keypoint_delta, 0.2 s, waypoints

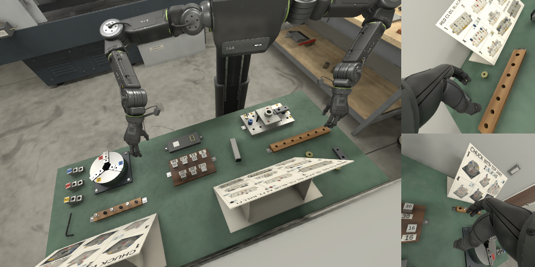R -287 610 362, 0 100 0, -28 0 -96, 65, tips 13 0 104, 20 78 105, 5 78 105, -8 34 56, -18 33 50. L 498 661 491, 0 100 1, 15 -1 99, 53, tips 13 -6 105, 20 -72 106, 6 -72 106, -8 -34 55, -18 -33 50. Base. Camera 815, -7 83 56, 100 8 0

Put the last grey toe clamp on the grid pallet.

R500500500501500505499500496t500500500m500500500r500501500l500500500 L516517480478502498526500499t500500500i500500500r500500500l500500500 B500500500
